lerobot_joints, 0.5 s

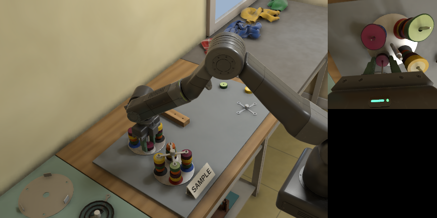R joints -23 59 62 0 58 23, 662 184 39, 0 0 -100, 0 -100 0, 38. Torso joints 449. Base. Camera -3 862 983, 50 -59 -63, -79 -60 -6
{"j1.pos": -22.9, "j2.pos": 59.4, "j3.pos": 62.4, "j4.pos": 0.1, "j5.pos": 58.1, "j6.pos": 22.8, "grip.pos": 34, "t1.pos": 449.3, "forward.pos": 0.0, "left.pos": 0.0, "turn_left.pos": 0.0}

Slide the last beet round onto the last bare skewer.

{"j1.pos": -22.9, "j2.pos": 59.4, "j3.pos": 62.4, "j4.pos": 0.1, "j5.pos": 58.0, "j6.pos": 22.8, "grip.pos": 44, "t1.pos": 449.2, "forward.pos": -0.1, "left.pos": 0.0, "turn_left.pos": 0.0}
